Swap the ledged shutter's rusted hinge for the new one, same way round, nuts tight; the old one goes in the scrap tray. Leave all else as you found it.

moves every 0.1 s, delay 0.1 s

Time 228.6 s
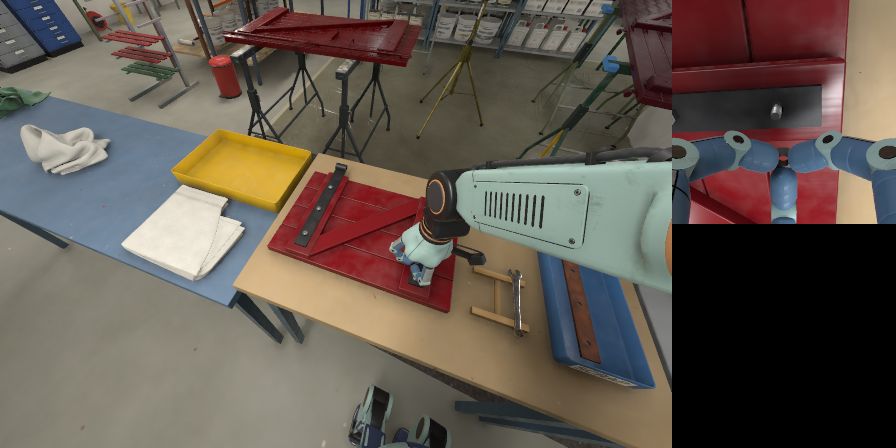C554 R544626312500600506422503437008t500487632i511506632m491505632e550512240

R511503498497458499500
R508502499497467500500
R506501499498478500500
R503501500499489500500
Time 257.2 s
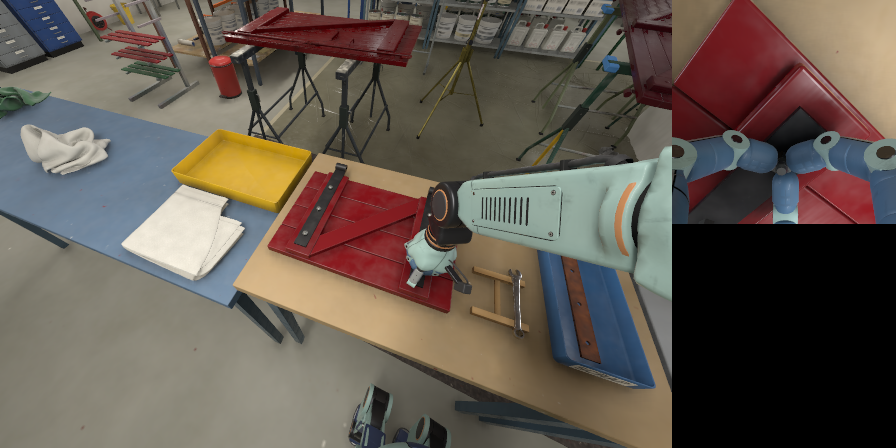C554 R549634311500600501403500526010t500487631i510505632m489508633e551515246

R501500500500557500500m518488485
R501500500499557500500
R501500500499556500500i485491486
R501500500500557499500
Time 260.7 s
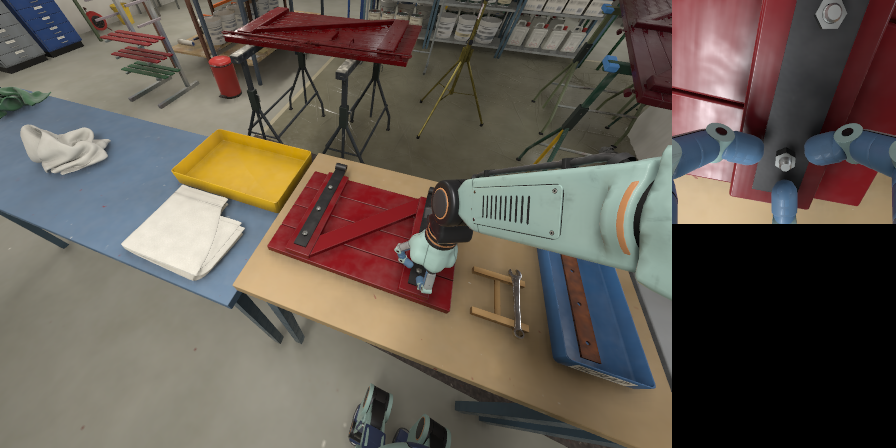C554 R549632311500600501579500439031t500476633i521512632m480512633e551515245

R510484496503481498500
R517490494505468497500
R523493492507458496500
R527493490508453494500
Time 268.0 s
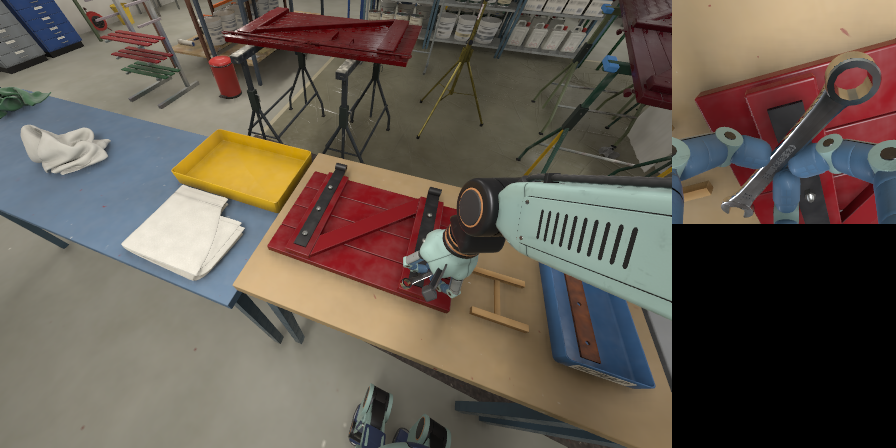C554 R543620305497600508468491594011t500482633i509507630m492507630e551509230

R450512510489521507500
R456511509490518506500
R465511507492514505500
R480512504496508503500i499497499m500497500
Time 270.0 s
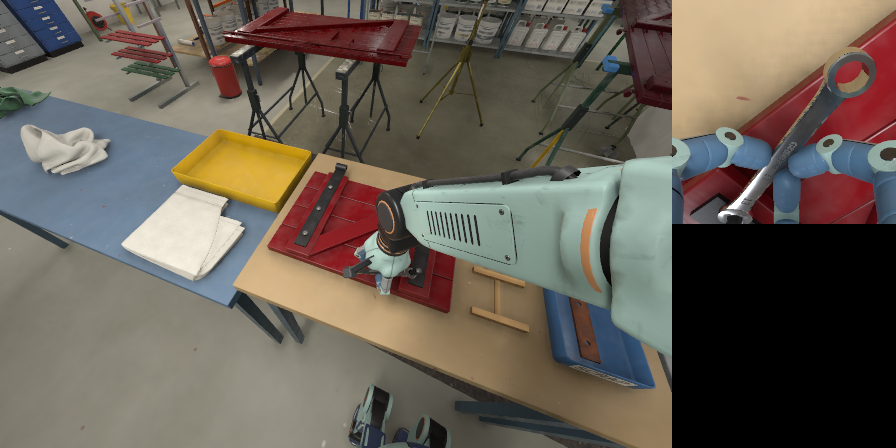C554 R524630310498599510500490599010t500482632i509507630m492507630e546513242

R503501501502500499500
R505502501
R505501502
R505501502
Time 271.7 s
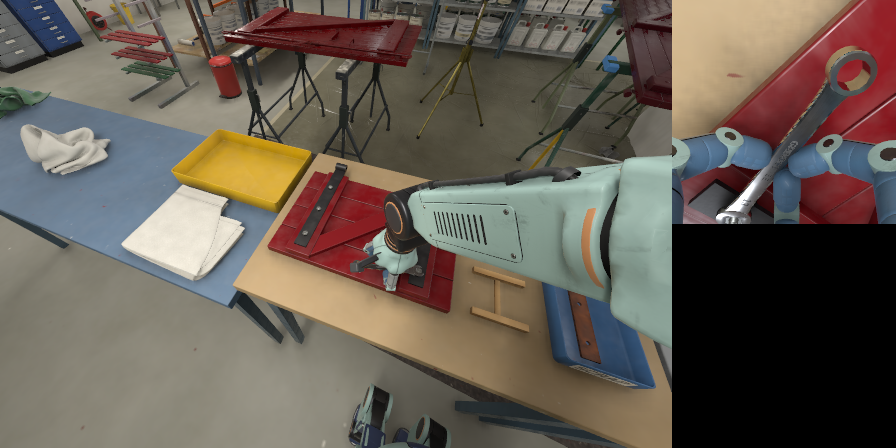C554 R529631314501599512509488599010t500482632i509507630m492507630e546513243

R501500505500507500500
R501500505500507500500
R501500505500507500500
R501500505500507500500
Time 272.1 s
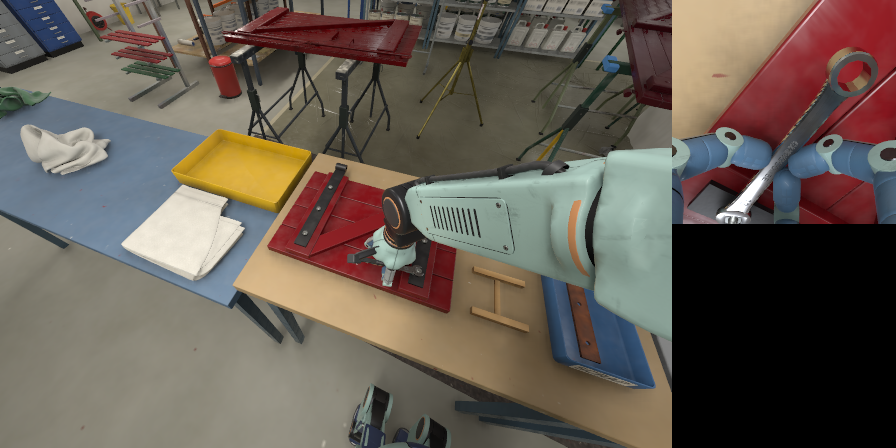C554 R529631315502599512518488598010t500482632i509507630m492507630e546514244

R502500505500507500500
R502500505500507500500
R502500504500507500500
R502500504500507500500
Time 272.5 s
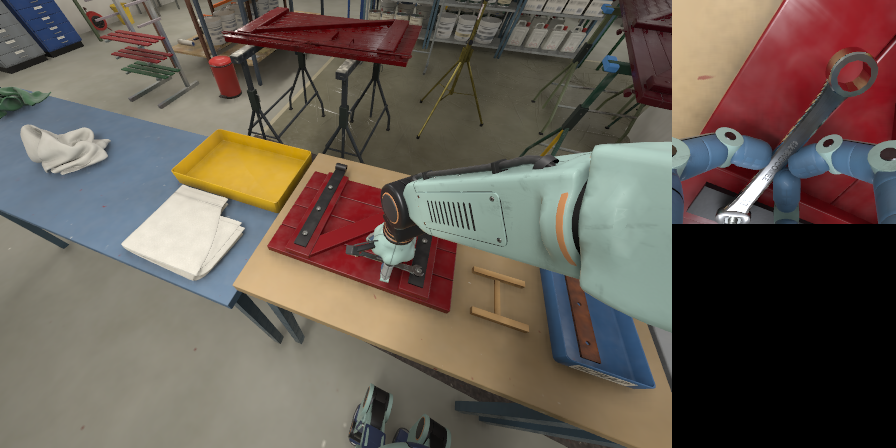C554 R530631318503599512529488595010t500482632i509507630m492507630e546515246

R502500505500507500500
R502500505500507500500
R502500505500507500500
R502499505500507500500
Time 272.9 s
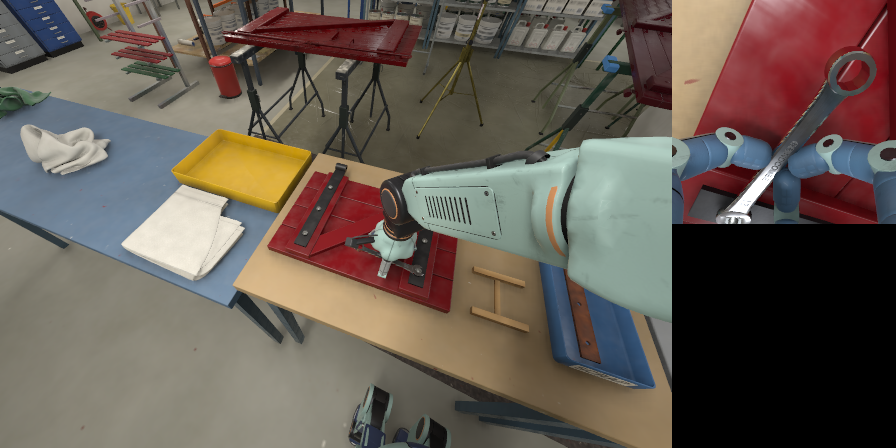C554 R531631319504599511539488591010t500482632i509507630m492507630e546515248

R502499505500507500500
R503500504500506499500
R503500504500506499500
R503500504500507500500
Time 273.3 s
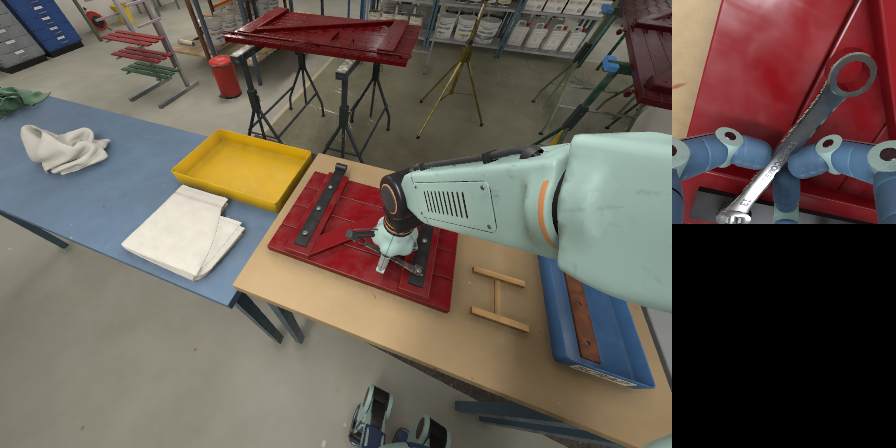C554 R532631321505599511548488587010t500482632i508507630m492506630e545516249

R503500505500507500500
R503500505500507500500
R503500504500507500500
R503500504500507500500
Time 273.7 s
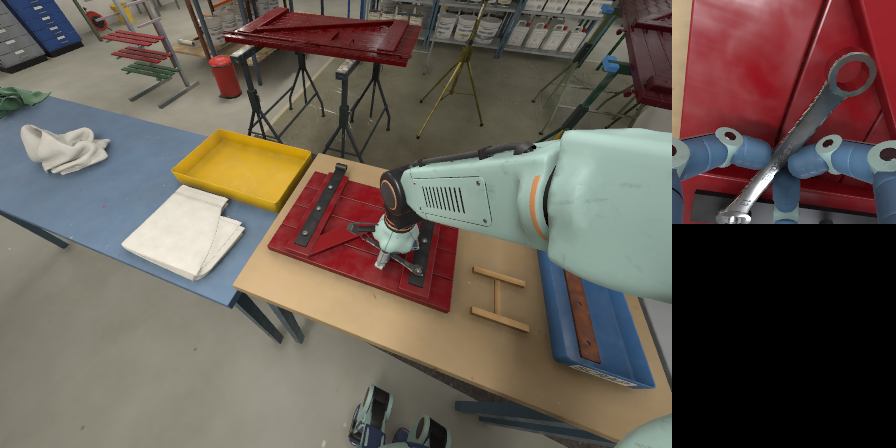C554 R533631323506599510557488581010t500482632i508507630m492506630e545517251

R503500504500507500500
R504500504500507500500
R504500504500507500500
R504500504500507500500
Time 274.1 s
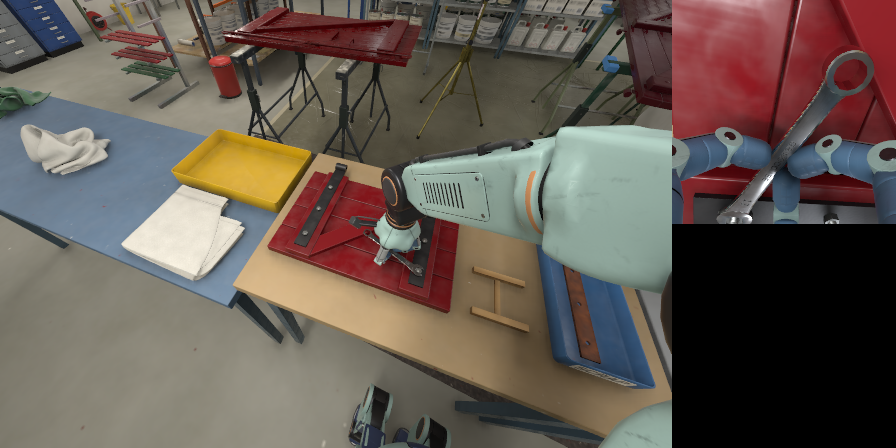C554 R534631325507599509566488574010t500482632i508507630m492506630e545518252

R504500505500507500500
R504500505500507500500
R505499504501507500500
R505499504501507500500
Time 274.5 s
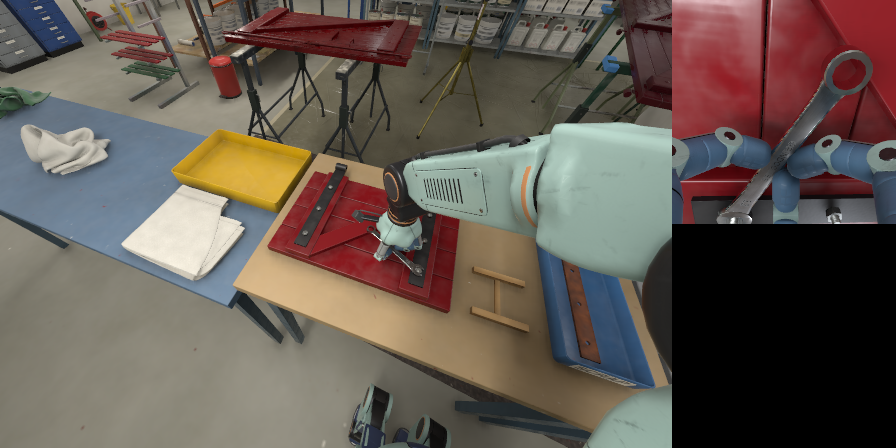C554 R536631327508599508574488566010t500482632i508507630m492506630e546519253

R504500504500507500500
R504500504499507500500
R505500504500506500500
R505500504500507499500
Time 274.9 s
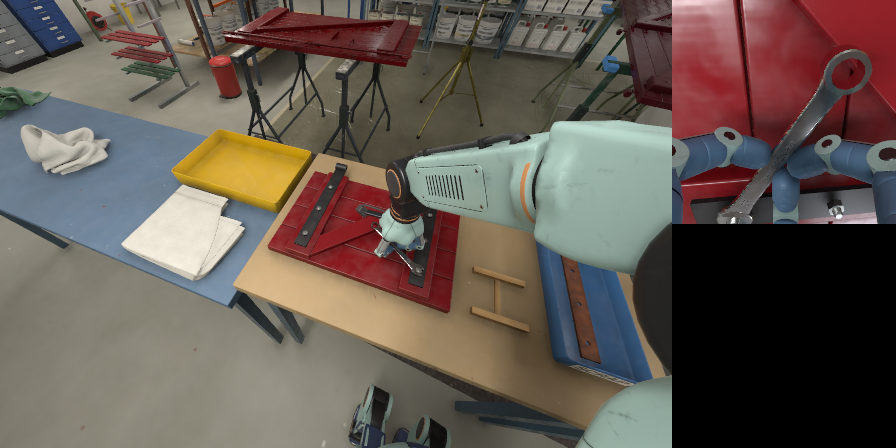C554 R538631328509599507581489558010t500482632i508506630m492506630e546519255

R505500503500507499500
R505500503500507500500
R506500504500507500500
R506500504500507500500
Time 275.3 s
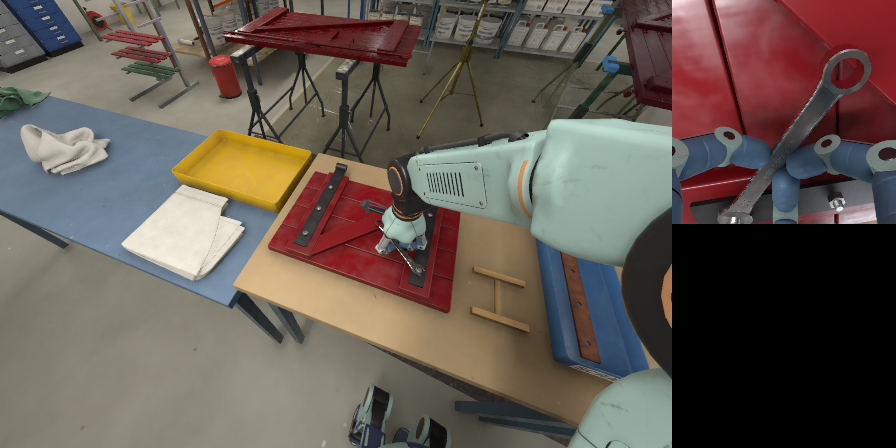C554 R539631329510599506586488550010t500481632i508506630m492506630e546520256

R500500500500499500500
hold
hold
hold
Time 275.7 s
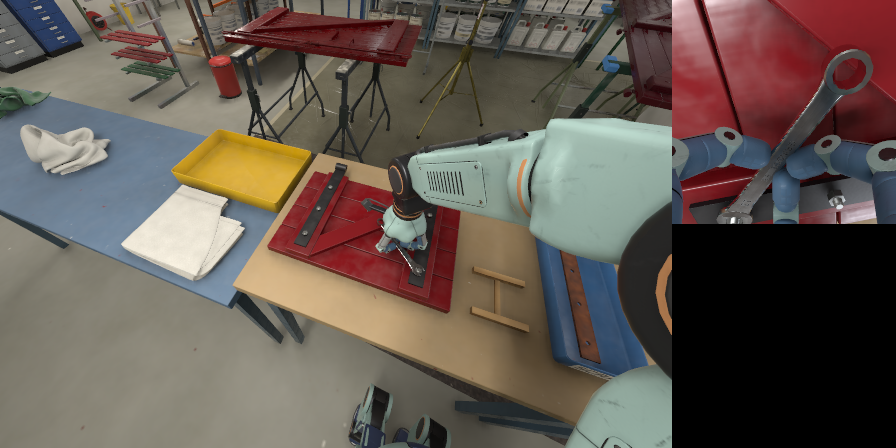C554 R539631329510599506587488548010t500482632i508506630m492506630e546520256

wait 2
R498500498500496500500
R497500495500492500500
R498499496500494500500
hold
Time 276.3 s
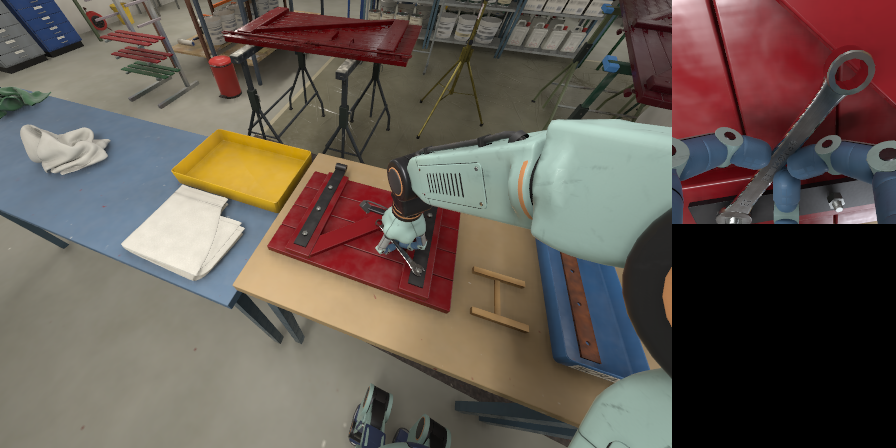C554 R539631328510599507583488554010t500482632i508507630m493507630e546519254

hold
hold
R500501498
R499501498500499500500
R497501500500498500500
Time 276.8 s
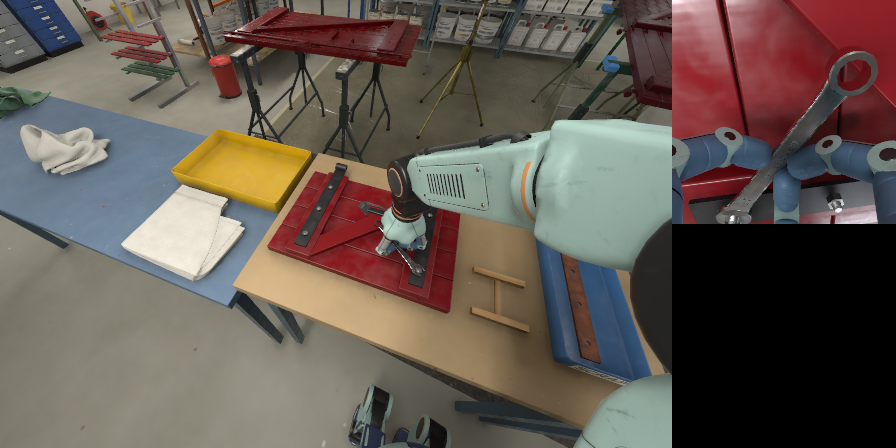C554 R538631328510599507583488555010t500482632i508507630m493507630e546519254

R496500501
R494500503499499500500
R493500505
R492500506
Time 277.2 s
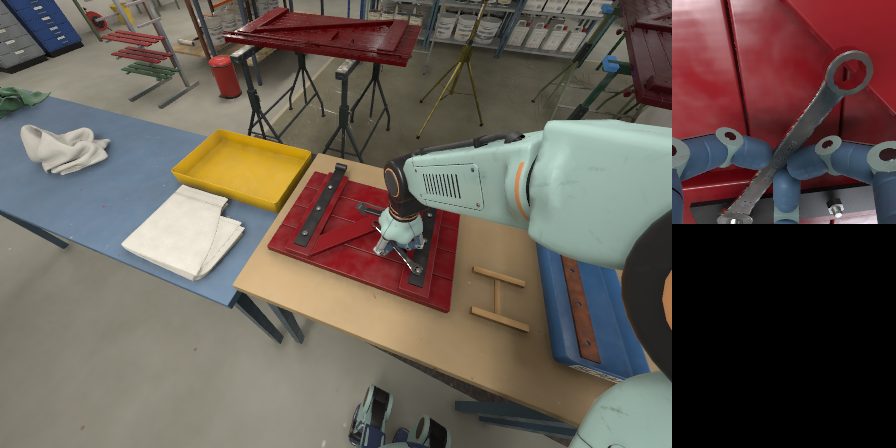C554 R537631329510599507582488556010t500482632i508507629m492507630e545520255

R491498507
R491494506
R493488507500498500500
R496488511500487501500
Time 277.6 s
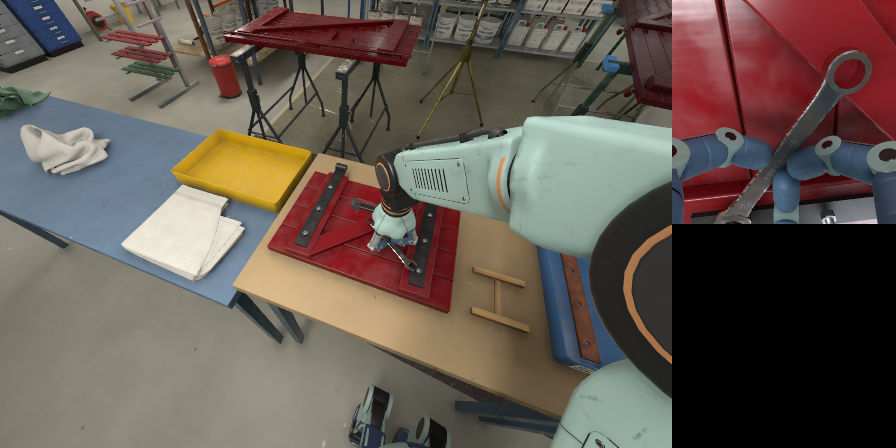C554 R533629331510599507581488557010t500482632i508507630m492507631e544521257

R498490516500475501500
R500495518500469500500
R501499519500468500500
R501506513500478500500
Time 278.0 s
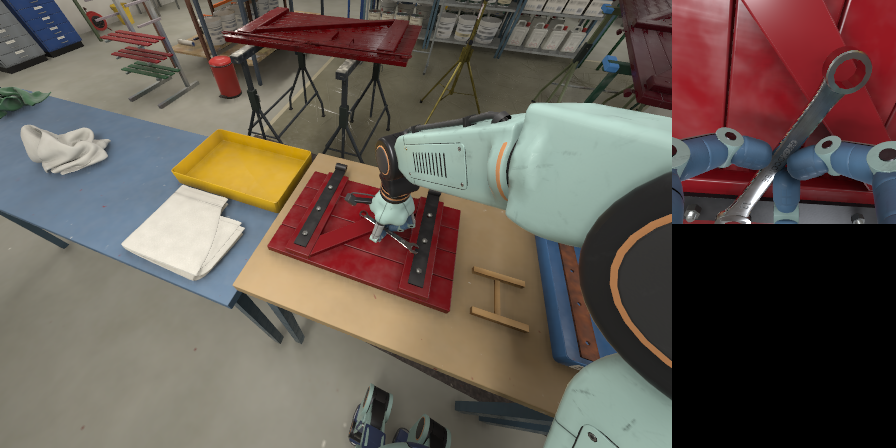C554 R532626339506599510554488583010t500482632i508507630m492507631e544523260

R500511505500490501500
R500508501
hold
hold
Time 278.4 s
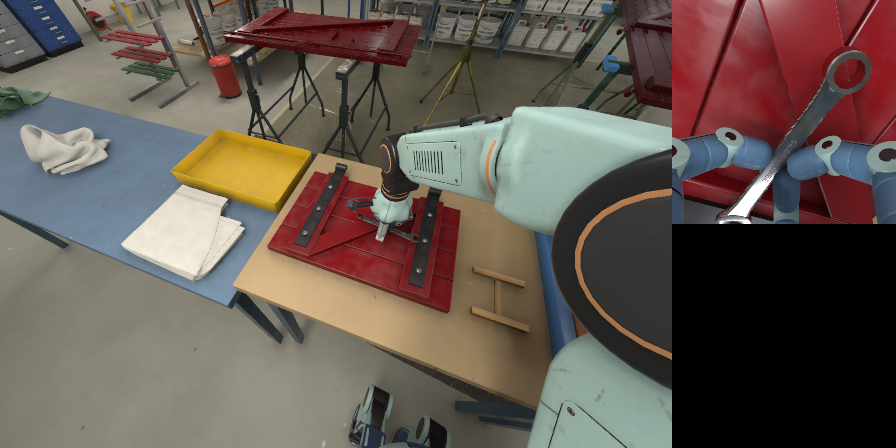C554 R532629341504599510541489590010t500482632i508507630m492507631e544524262

R500500500
hold
R502501500502499500500
R504502500503499501500
R505501500503500501500
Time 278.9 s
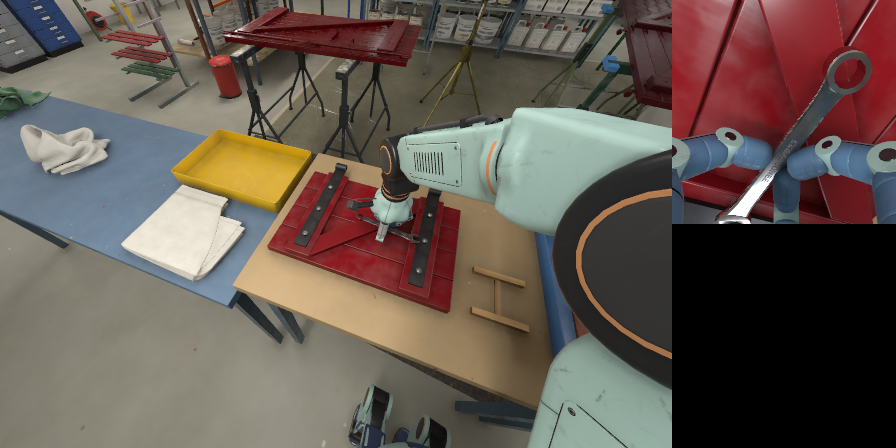C554 R532629341504599511541488590010t500482632i508507630m492507631e544524261

R505501500503500501500
R505501500
R506501499
R505501499
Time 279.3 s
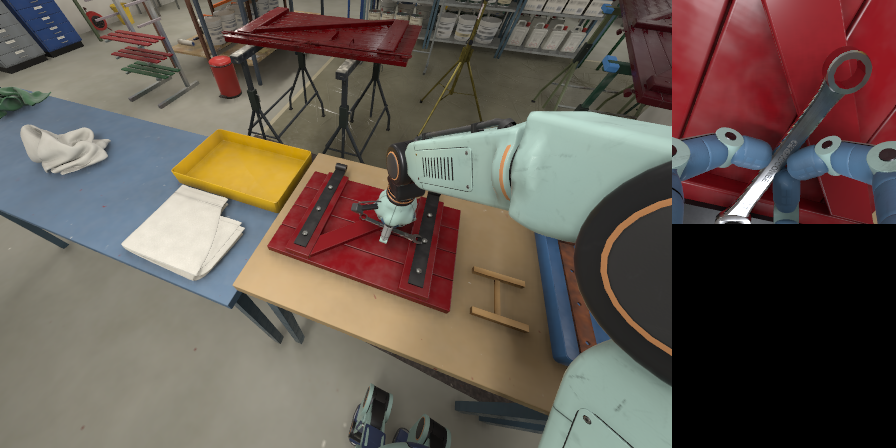C554 R535630341503599515541485590010t500482632i508507630m492507631e546523260

R505501500
R505501500
R505500499
R506500499
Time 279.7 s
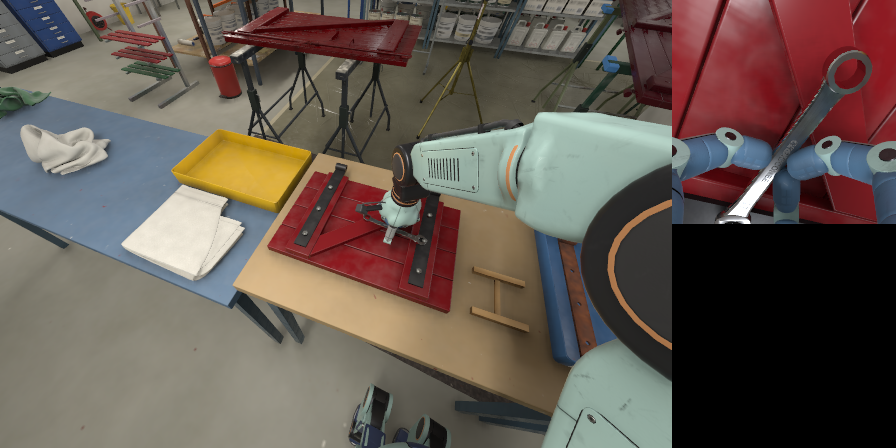C554 R537630341503599515541485590010t500482632i508507630m492507631e546523260

R506500499
hold
hold
hold
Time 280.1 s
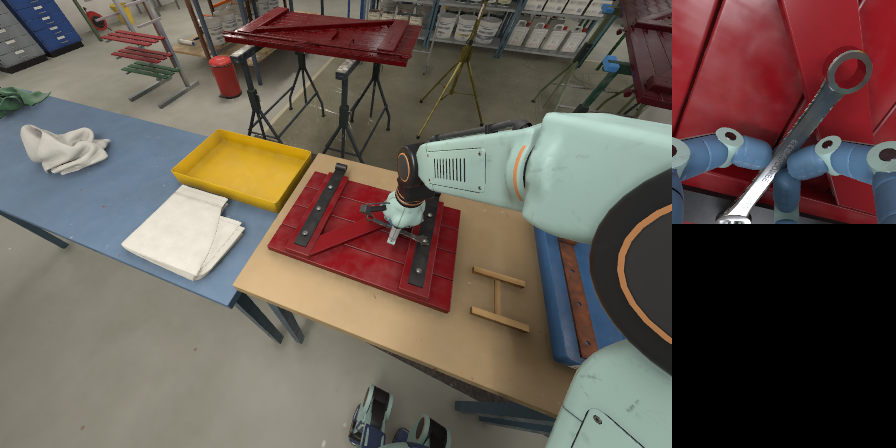C554 R539630341502599515541485590010t500482632i508507630m492507631e547522259

R501500501500501500500
R502500503500504500500
R502500504500507500500
R502500504500507500500
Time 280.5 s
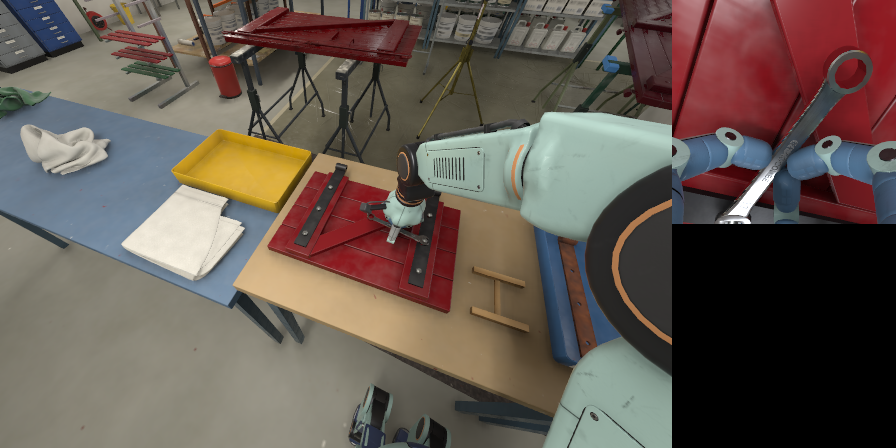C554 R539630342503599515545485588010t500482632i508507630m492507630e547523260

R503500504501507500500
R503500505501507500500
R503499505500507500500
R503499504500507500500
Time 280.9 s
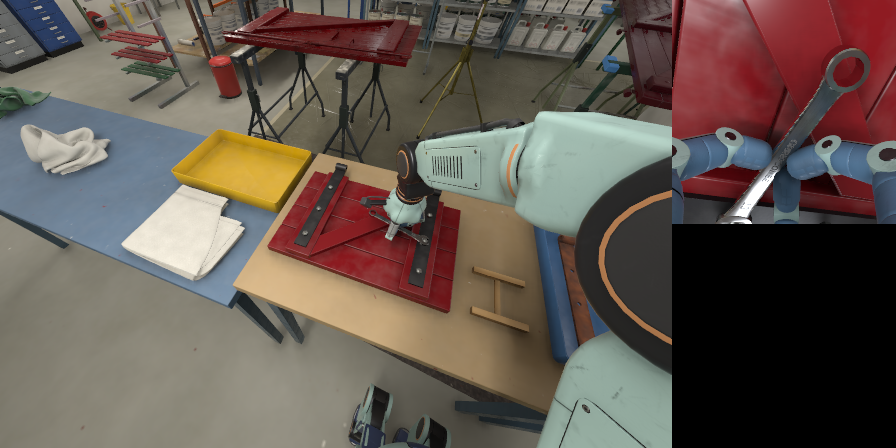C554 R540630343505599515554485583010t500482632i508507630m492507630e547524261

R503500504500506500500
R503501504500506499500
R503500504500507499500
R503500504500507500500
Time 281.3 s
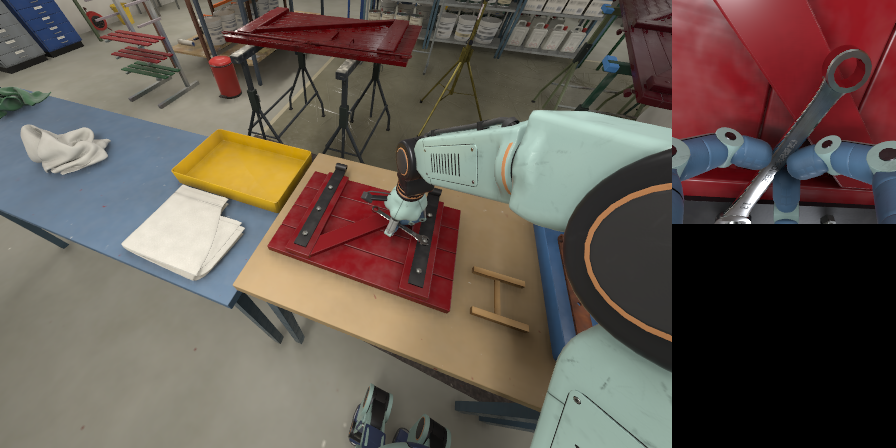C554 R542631345507599515562484577010t500482632i508507630m492507630e547525263

R504500504500507500500
R504500504500507500500
R504500504500507500500
R504500504500507500500
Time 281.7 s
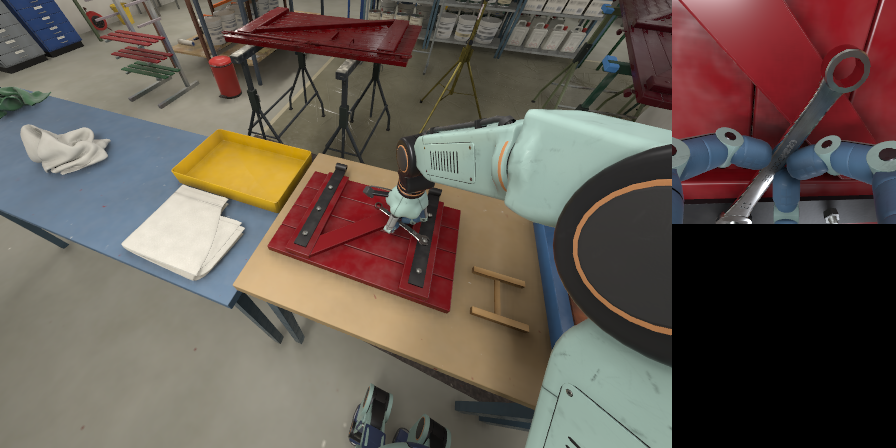C554 R543630347508599514571485568010t500482632i508507629m492507630e547526264

R504500504500507500500
R504500504500507500500
R505500504500507500500
R505500504500507500500
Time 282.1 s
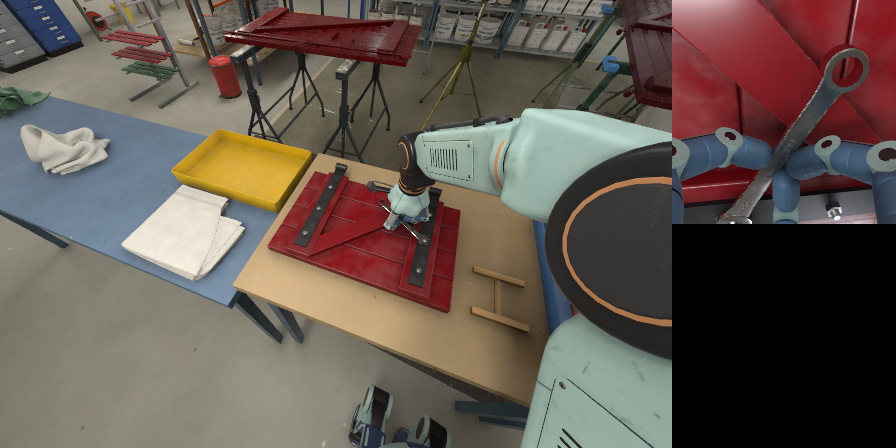C554 R545630348509599513578485561010t500482632i508506629m492506630e547527266

R505500503500507500500
R505500503500507500500
R505500503500507500500
R505500504500507500500
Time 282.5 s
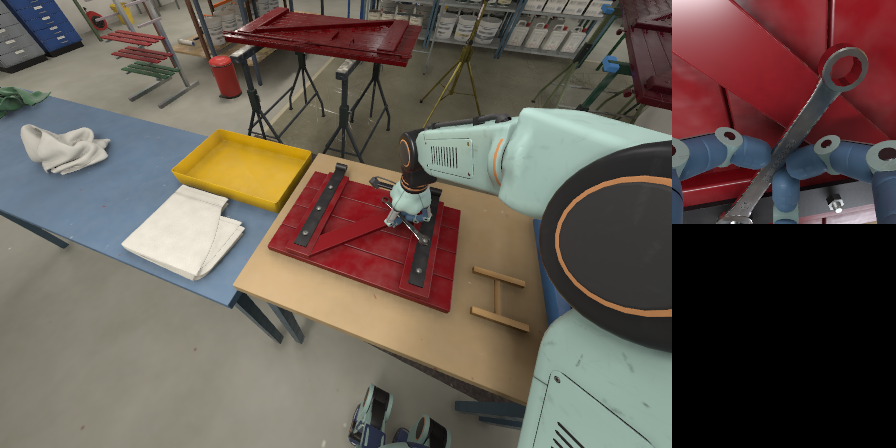C554 R547630349510599512583485553010t500482632i508506629m492506630e547528267

R506500503500507500500
R506500503500507500500
R506500503500508500500
R500500500500500500500
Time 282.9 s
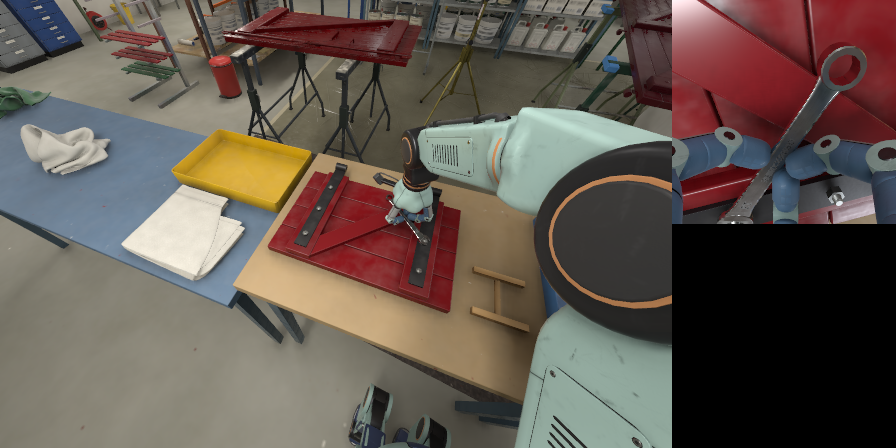C554 R548630350512599511589485543010t500481632i508506629m492506630e548529268

R498500499500498500500
hold
hold
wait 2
R498500499500497500500
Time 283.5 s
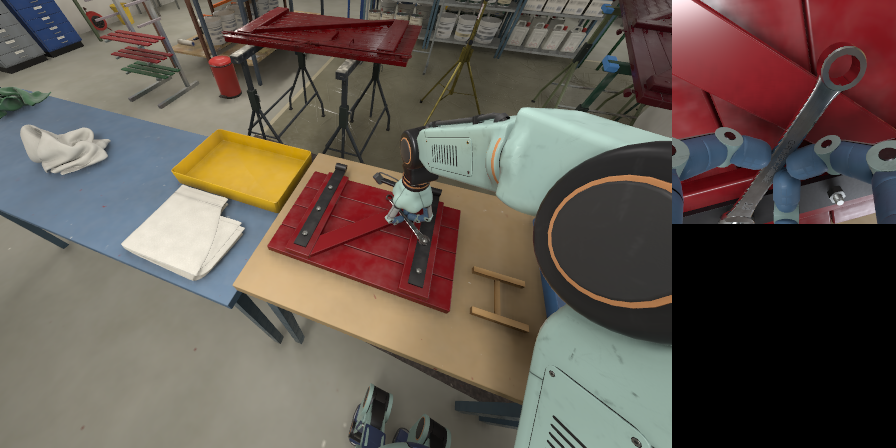C554 R548630350512599511589485544010t500482632i508506629m492507630e548529268

R495500498500493500500
R496500498
R499500499500498500500
R500500499
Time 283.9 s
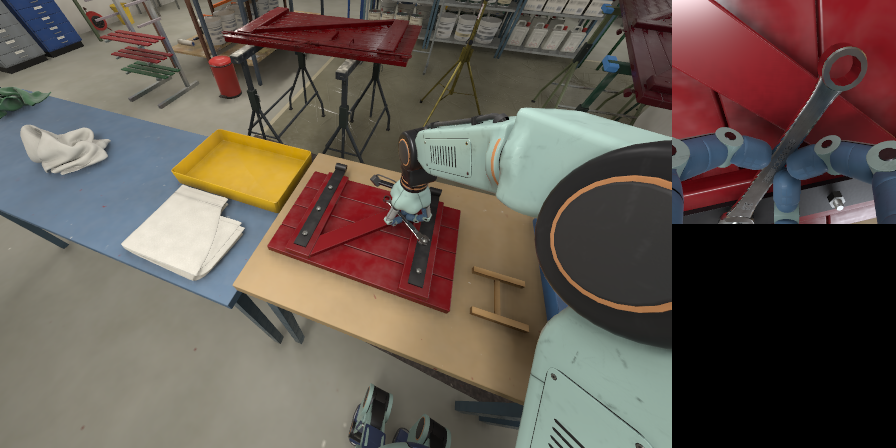C554 R547630350511599512586485549010t500482632i508507630m492507630e547528267

hold
hold
hold
R499500501
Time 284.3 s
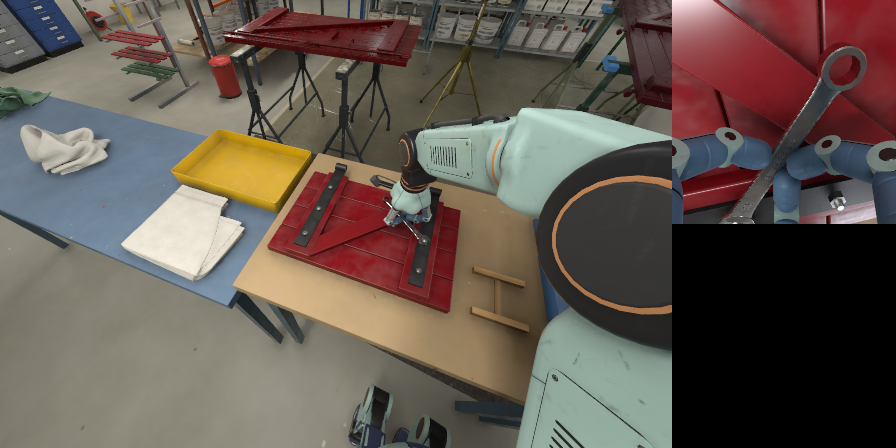C554 R547631349511599512586485550010t500482632i508507630m492507630e547528267

R497500502500499500500
R496500502
R495500503500499500500
R493499505
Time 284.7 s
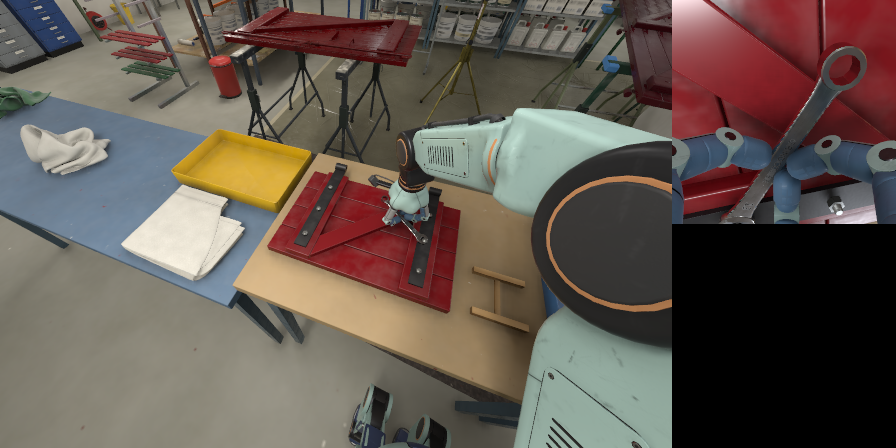C554 R545631350511599512585485550010t500482632i508507630m492507630e547529267

R492499507
R492499507
R493496506
R494492506500499500500
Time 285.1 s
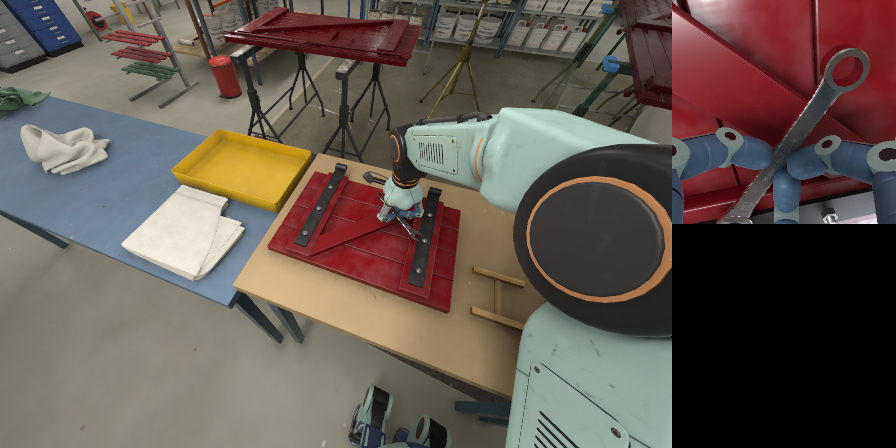C554 R542630353511599512585485551010t500482632i508507630m492507630e545530269

R496489507500493500500
R498488508500486500500
R499491511500476500500
R499496515500467501500
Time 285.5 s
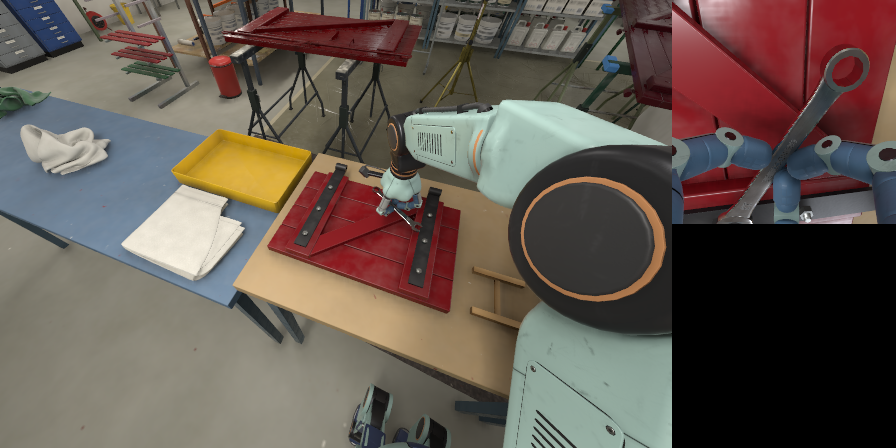C554 R540625356509599513576485564010t500482632i508507630m492507630e545531270

R500500514500469501500
R500502511500474500500
R499507507501485500500
R500510503501494501500
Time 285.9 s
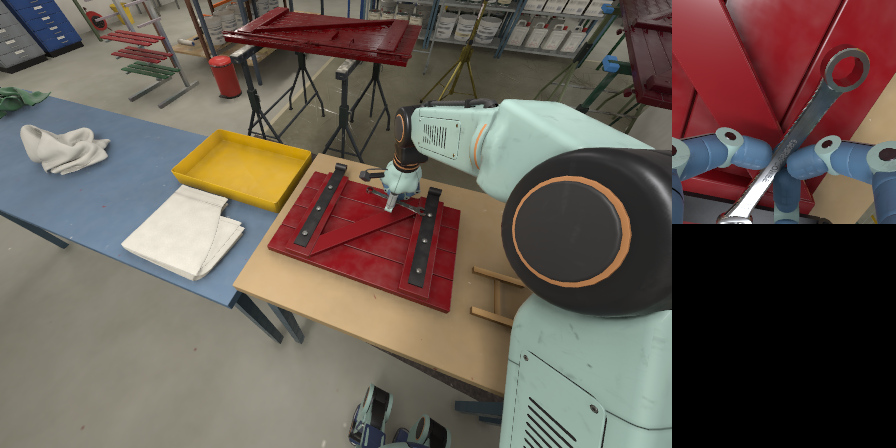C554 R540626362503599516542485590010t500482632i508507630m492507630e546534273

R500508500
hold
hold
hold
R501500499
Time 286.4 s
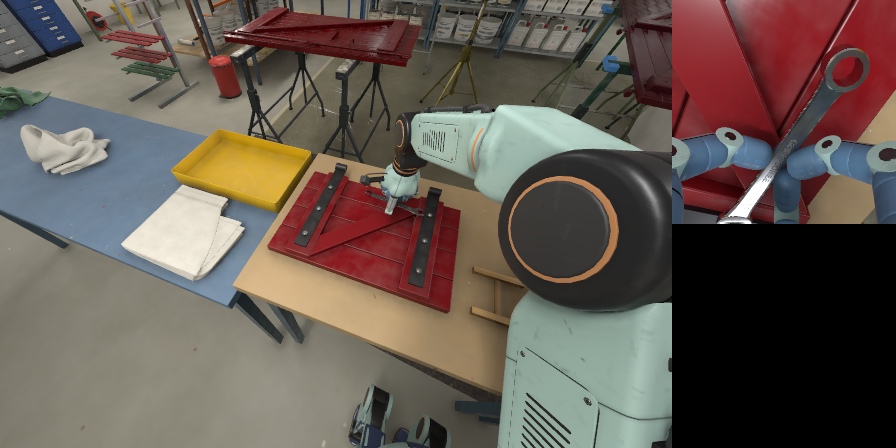C554 R540628362502599516541485590010t500482632i508507630m492507630e546534273

R503501498500499500500
R504502497501498500500
R504502497501498500500
R504501498
